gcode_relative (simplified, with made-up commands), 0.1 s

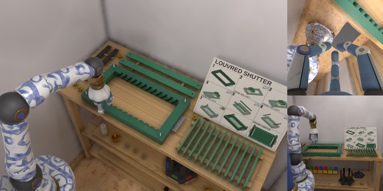R 460 -58 203, 0 0 -100, 3 -100 0, 13, tips 0 -18 145, 11 6 144, -12 6 144. Base. Camera -84 -617 1220, 53 33 -78, 51 -86 -3

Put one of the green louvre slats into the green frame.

G91 G1 X0.2 Y0.6 Z-0.4 A0.0 B0.0 C0.0 S23.9
